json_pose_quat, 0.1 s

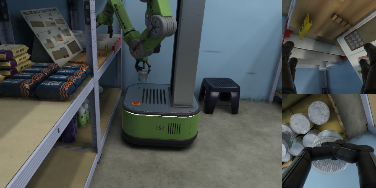R 140 -451 265, -2 0 -100, 90 -44 -1, 0, tips 18 27 96, 18 -4 119, -18 49 147, -18 -50 147. L 392 -85 610, 46 -43 -78, 79 59 14, 126, tips 18 74 147, 18 -74 147, -18 -74 147, -18 74 147. Base. Camera 68 1320 817, 4 -92 -39, -100 -5 3
{"right": {"position": [0.140, -0.451, 0.265], "rotation": [0.003, -0.848, -0.530, 0.008], "gripper": 0.000, "thumb": [0.018, 0.027, 0.096], "index": [0.018, -0.004, 0.119], "middle": [-0.018, 0.049, 0.147], "ring": [-0.018, -0.050, 0.147]}, "left": {"position": [0.392, -0.085, 0.610], "rotation": [0.321, 0.442, 0.832, -0.090], "gripper": 0.126, "thumb": [0.018, 0.074, 0.147], "index": [0.018, -0.074, 0.147], "middle": [-0.018, -0.074, 0.147], "ring": [-0.018, 0.074, 0.147]}, "base": [0.000, 0.000, 0.000]}

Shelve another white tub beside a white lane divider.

{"right": {"position": [0.144, -0.438, 0.335], "rotation": [0.020, -0.754, -0.656, 0.011], "thumb": [0.018, 0.028, 0.099], "index": [0.018, -0.012, 0.110], "middle": [-0.018, 0.032, 0.147], "ring": [-0.018, -0.033, 0.147]}, "left": {"rotation": [0.322, 0.443, 0.832, -0.089], "middle": [-0.018, -0.073, 0.147]}}
